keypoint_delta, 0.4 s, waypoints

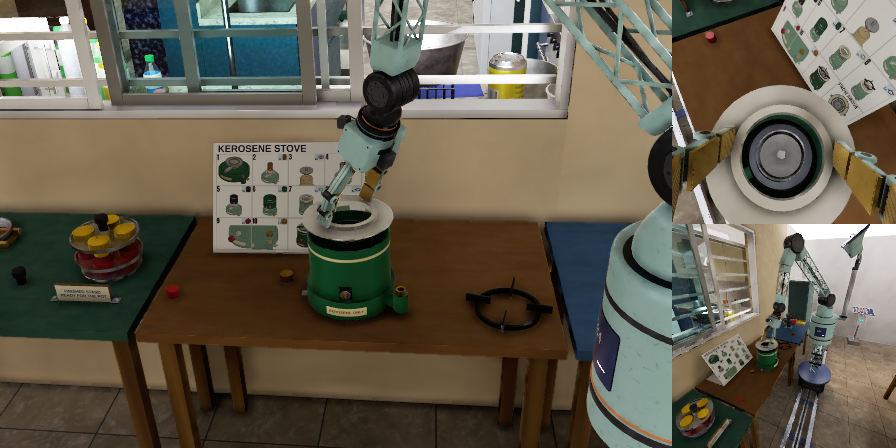R -16 796 1463, -30 92 27, 67 0 74, 133. Base. Camera 1041, -2 50 87, 100 5 0

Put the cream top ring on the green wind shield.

R500508499503499504498499496 B501500500
